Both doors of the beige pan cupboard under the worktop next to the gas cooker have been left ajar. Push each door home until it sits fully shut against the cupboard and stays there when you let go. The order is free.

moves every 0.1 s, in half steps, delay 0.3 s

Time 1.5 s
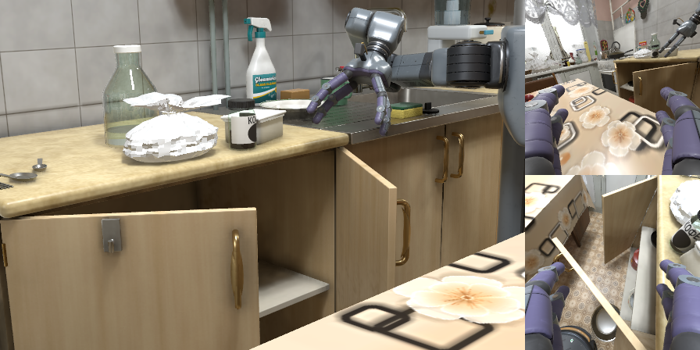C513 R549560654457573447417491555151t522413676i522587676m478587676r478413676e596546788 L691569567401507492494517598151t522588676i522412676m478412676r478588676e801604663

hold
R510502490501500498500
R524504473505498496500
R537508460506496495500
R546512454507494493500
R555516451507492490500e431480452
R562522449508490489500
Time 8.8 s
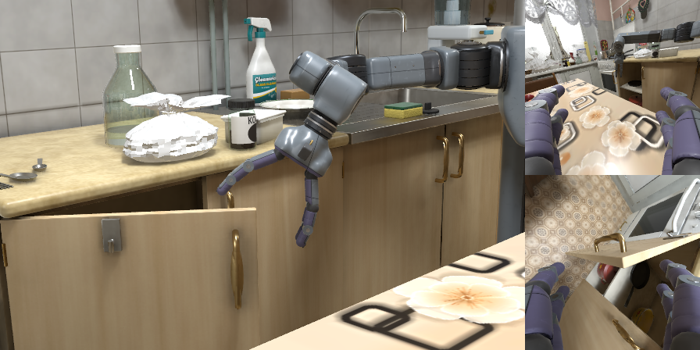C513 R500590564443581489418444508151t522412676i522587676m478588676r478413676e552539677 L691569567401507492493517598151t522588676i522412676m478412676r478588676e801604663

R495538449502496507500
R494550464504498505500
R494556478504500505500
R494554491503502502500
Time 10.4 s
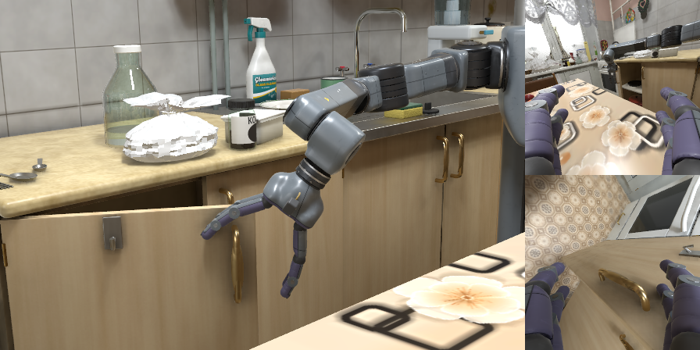C513 R493608553440580502421441514151t522412676i522587676m478587676r478413676e568543651 L691569567401507492493517598151t522588676i522412676m478412676r478588676e801604663

R458504568494516495500
R456506567495516496500
R456506564494514498500
R456506560494512498500
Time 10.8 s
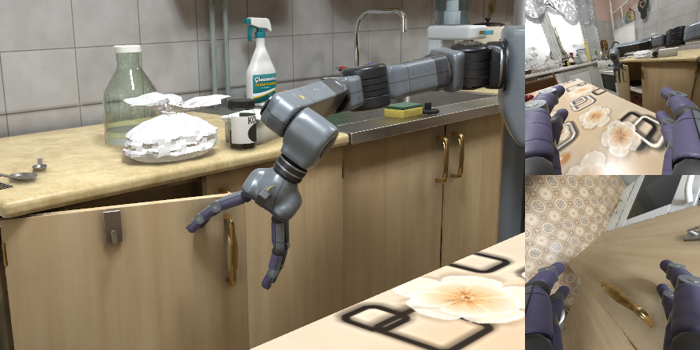C513 R484609568444583506421445527151t522412676i522587676m478587676r478413676e560543663 L691569567401507492494517598151t522588676i522412676m478412676r478588676e801604663

R458506554494512498500
R461506546494512501500
R466506537494510501500
R470506528494506501500
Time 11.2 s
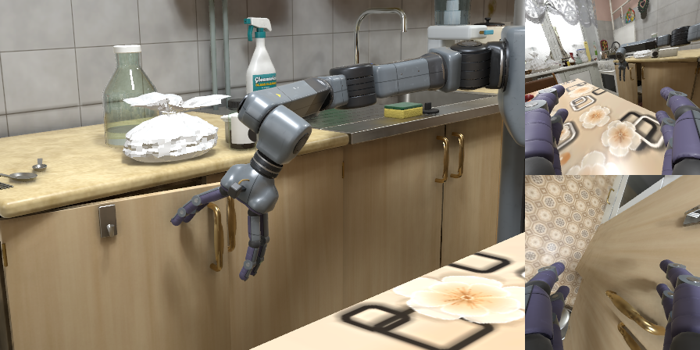C513 R475610582446584508424448538151t522412676i522587676m478587676r478413676e554544673 L691569567401507492494517598151t522588676i522412676m478412676r478588676e801604663

R474506523494506501500
R479508519496506502500
R479508515496504502500
R483508510497504500500
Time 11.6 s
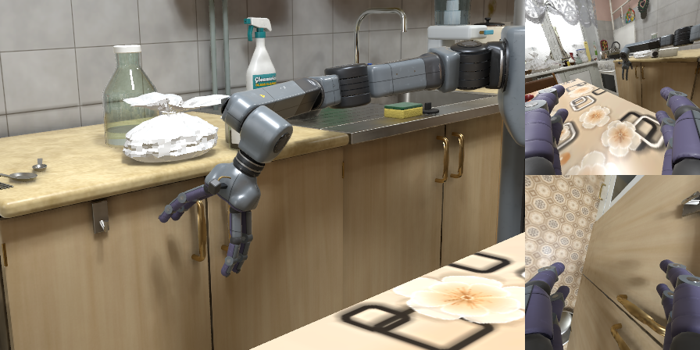C513 R467612591447584508427450546151t522412676i522587676m478587676r478413676e552544678 L691569567401507492493517598151t522588676i522412676m478412676r478588676e801604663

R481508513
R483508513499502502500m500506498
Rm500509497
R488506513m500511496
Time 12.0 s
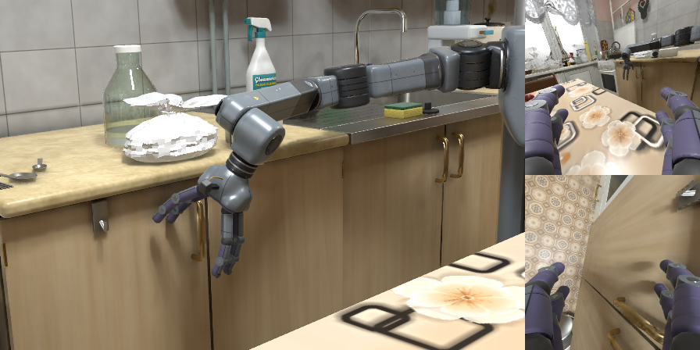C513 R463613593446584508429450550151t522412676i522587676m478583677r478413676e552545679 L692569567401507492493517598151t522588676i522412676m478412676r478588676e801604663

Rm500513496
Rm500515495
R498506503m500516494
R511506488497500498500m500518493
R526504472497498498500m500518493
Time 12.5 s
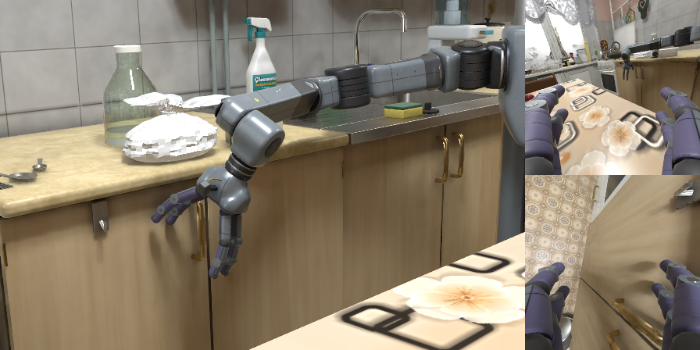C513 R462613593445583508431449551151t522413676i522587676m478579678r478413676e552545679 L691569567401507492493517598151t522588676i522412676m478412676r478588676e801604663

R541498453497496498500m500514494
R548496444m500501500
R550498442497498500500m500492503
R546502450497498500500m500490504 L500500500
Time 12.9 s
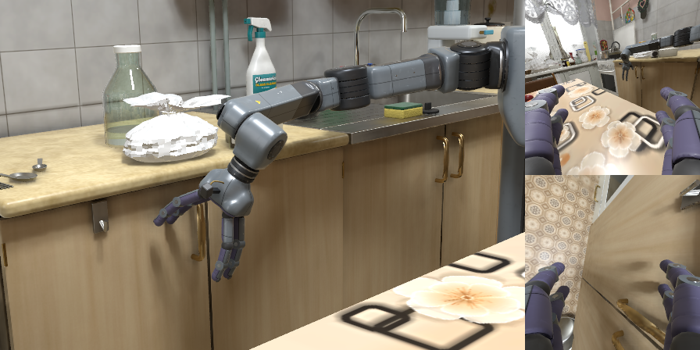C513 R465615591445583508430450551151t522413676i522587676m478594674r478413676e553545678 L691569567401507492494517598151t522588676i522412676m478412676r478588676e801604663

R539502459m500492503
R526500474500498500500
hold
R500498503
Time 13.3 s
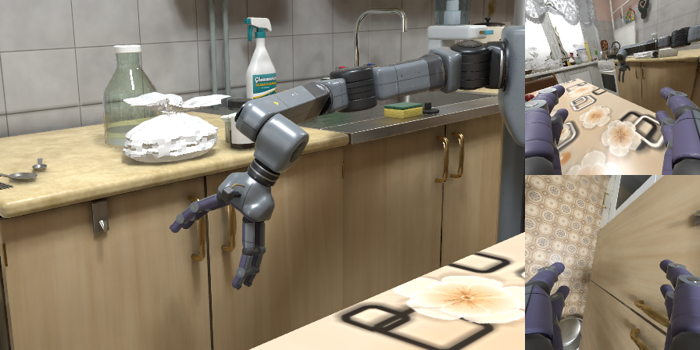C513 R475614579446584505429451551151t522412676i522587676m478591674r478413676e555546672 L691569567401507492493517598151t522588676i522412676m478412676r478588676e801604663

hold
R499500502
hold
hold
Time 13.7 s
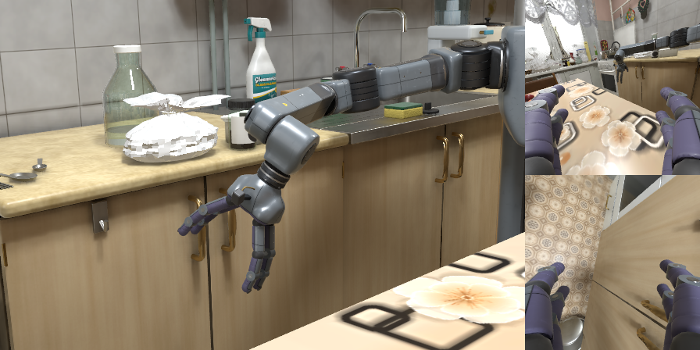C513 R479614575445584504429451550151t522412676i522587676m478588676r478413676e556546670 L691569567401507492493517598151t522588676i522412676m478412676r478588676e801604663

hold
hold
hold
hold
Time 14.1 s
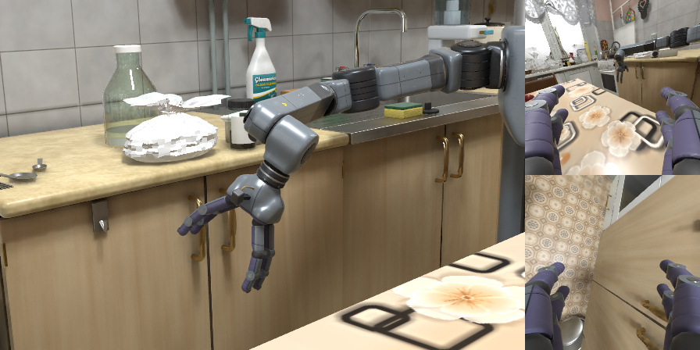C513 R479614575446584504428451550151t522412676i522587676m478588676r478413676e556546670 L691569567401507492493517598151t522588676i522412676m478412676r478588676e801604663

hold
hold
hold
hold
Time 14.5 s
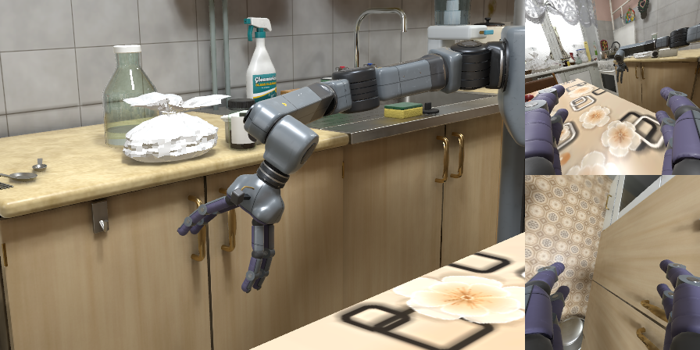C513 R479614575446584504428451550151t522412676i522587676m478588676r478413676e556546670 L691569567401507492493517598151t522588676i522412676m478412676r478588676e801604663

hold
hold
hold
hold
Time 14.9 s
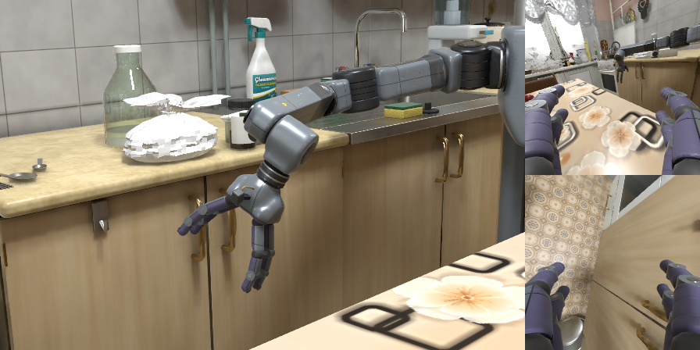C513 R479614575446584504428451550151t522412676i522587676m478588676r478413676e556546670 L691569567401507492493517598151t522588676i522412676m478412676r478588676e801604663

done
